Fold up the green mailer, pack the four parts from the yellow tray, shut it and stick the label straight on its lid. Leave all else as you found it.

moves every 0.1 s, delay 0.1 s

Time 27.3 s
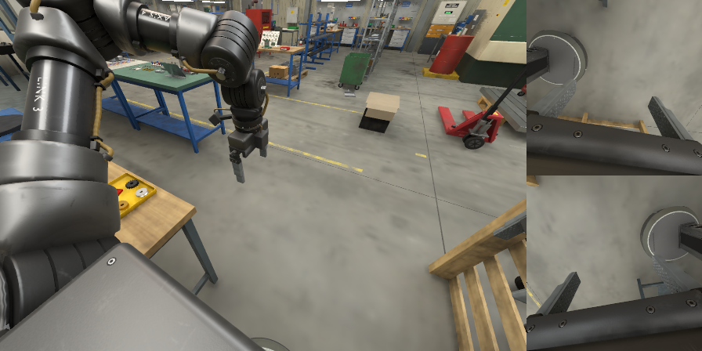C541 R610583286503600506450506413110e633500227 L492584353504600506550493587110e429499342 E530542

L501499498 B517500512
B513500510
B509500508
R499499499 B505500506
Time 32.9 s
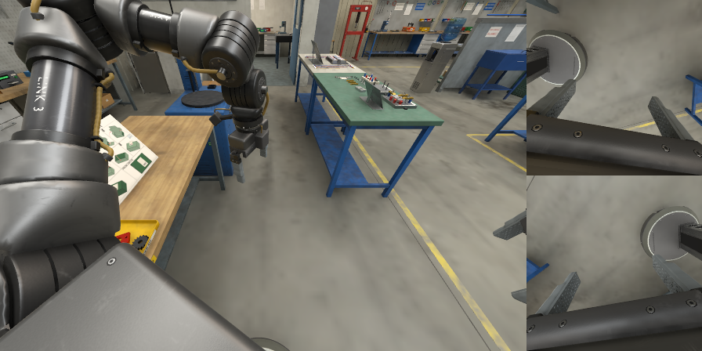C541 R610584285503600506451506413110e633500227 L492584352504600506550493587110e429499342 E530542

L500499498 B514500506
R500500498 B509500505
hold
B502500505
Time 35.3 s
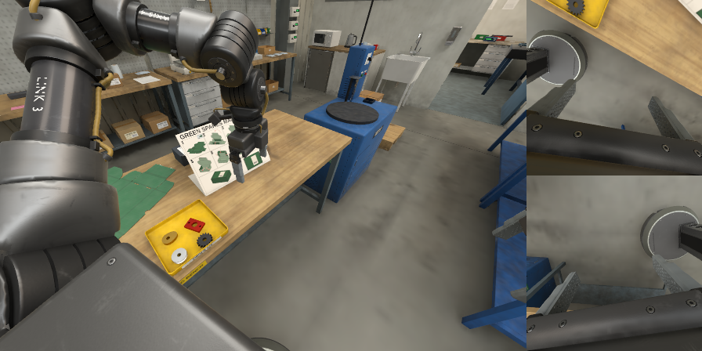C541 R609584286503600506450506413110e633500227 L492583352504600506549493587110e429499342 E530542

B548504584
B548504583
B546504579
B544504576
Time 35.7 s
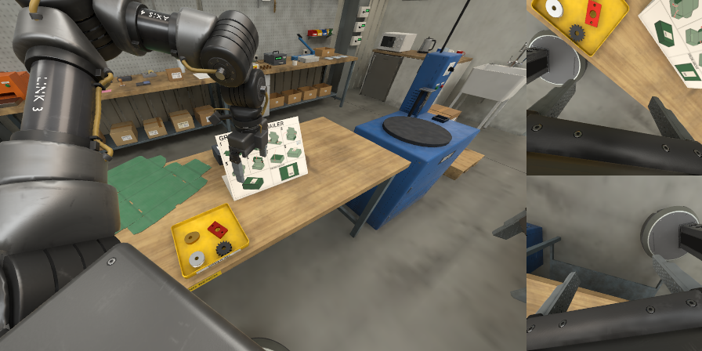C541 R609584286503600506450506413110e633500227 L492583352504600506549493587110e429500342 E530542

B543504574
B541504570
B539503565
B537503560
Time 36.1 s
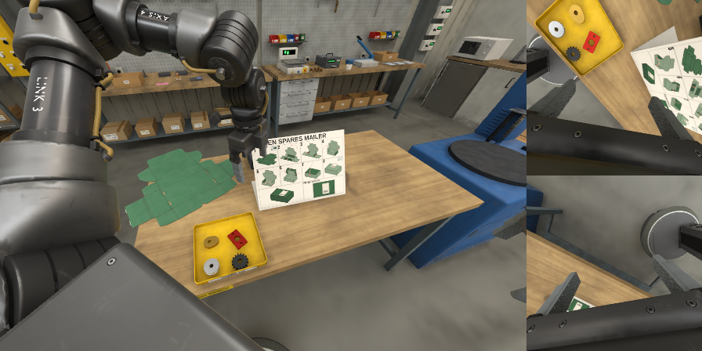C541 R609583286503600506450506413110e633500227 L492583352504600506550493587110e429500342 E530542

B534503555
L500500499 B530502550
R499499498 B527502542
L500499498 B524502537
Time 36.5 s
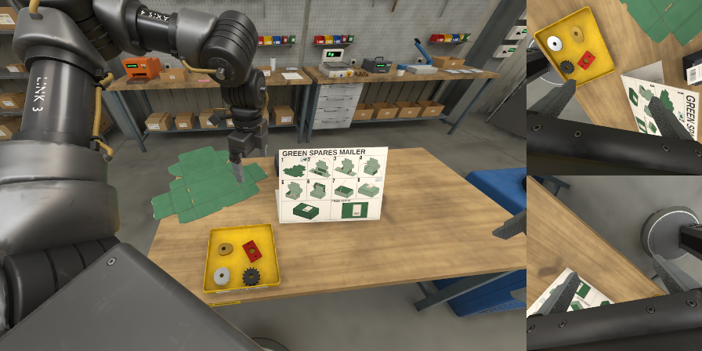C541 R609584286503600505451506413110e633500227 L492584352504600506549493587110e429499342 E530542

B521501532
B517501524
R501500499 B513501520
B509501514
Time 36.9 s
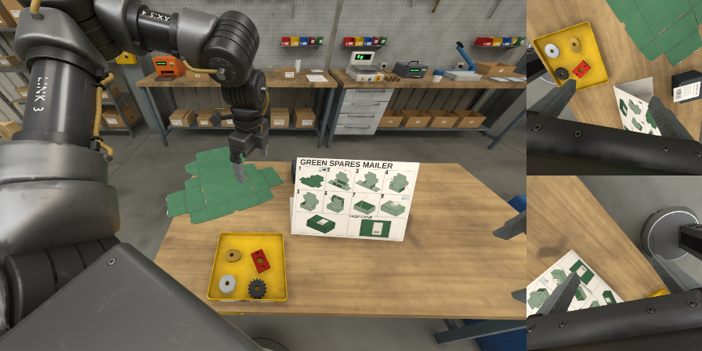C541 R610583286503600506450506413110e633500227 L492584352504600506550493587110e429500342 E530542

R500499497 L500499498 B505501509
hold
hold
hold
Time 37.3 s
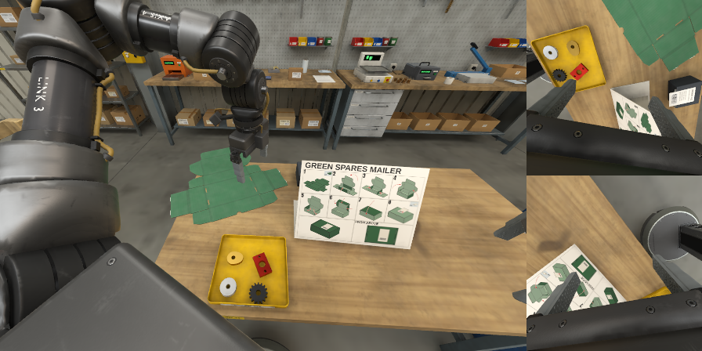C541 R610583285503600506450506413110e634500227 L493584353504600506550493587110e430500342 E530542

hold
hold
hold
hold
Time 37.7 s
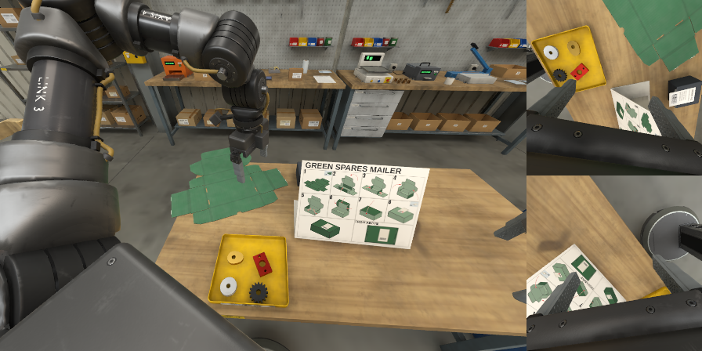C541 R610583285503600506450507413110e633500227 L493583353504600506550493587110e430500342 E530542

hold
B500500500
B501500503
B504500511
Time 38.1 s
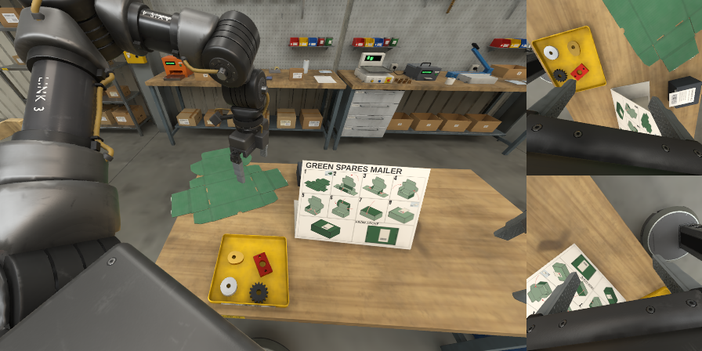C541 R610583285503600506450507413110e633500227 L493583353504600506550493587110e430500343 E530542

B508500521
R499500502 B513500529
R499500503 L499501502 B516500537
L499501502 B519501544
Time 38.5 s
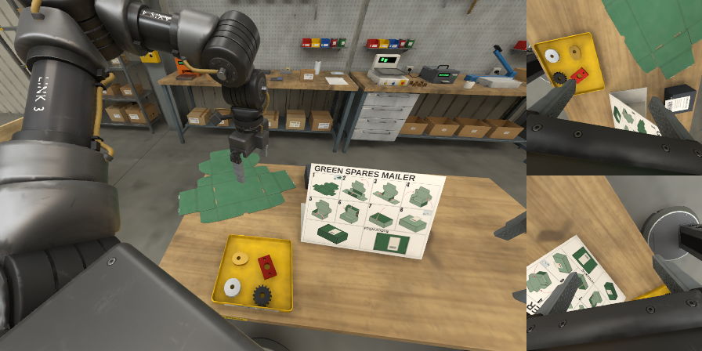C541 R610583286503600506450507413110e634500228 L493583353504600506550493587110e430500343 E530542

B522501553
R499500501 B525501559
B527501564
L498501501 B528501569
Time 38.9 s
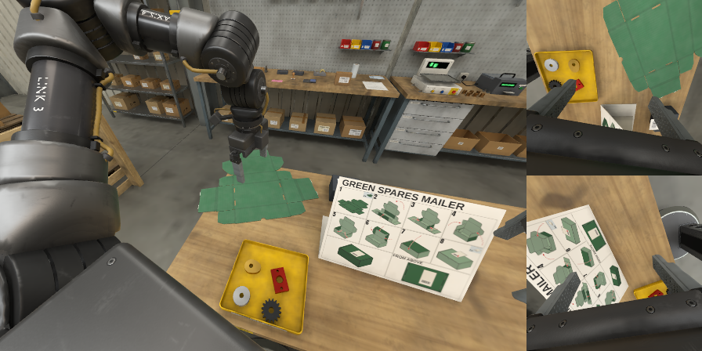C541 R610583286503600506450507413110e633500228 L492583353504600506549493587110e429500343 E530542

B530502574
B530502577
B530502577
B530502577
